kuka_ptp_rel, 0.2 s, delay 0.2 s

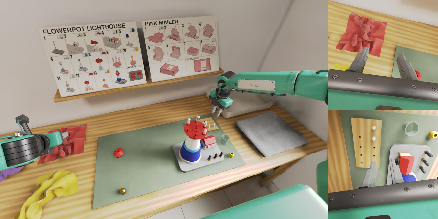R joints 96 58 -119 85 -84 67 101, 616 -448 979, -1 1 -100, -97 -25 1, 26. L joints 97 64 -121 124 25 -58 92, 599 328 1048, 74 6 -67, 8 -100 0, 61. Torso joints 760. Base. Head -15 44. Camera 135 -22 1555, 70 -18 -69, -26 -97 0

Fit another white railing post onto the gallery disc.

R: PTP_REL {A1 -4.94, A2 -3.18, A3 0.19, A4 -6.16, A5 1.45, A6 -3.53, A7 -2.82}
L: PTP_REL {A1 0.08, A2 0.06, A3 0.01, A4 0.10, A5 0.06, A6 -0.06, A7 -0.05}
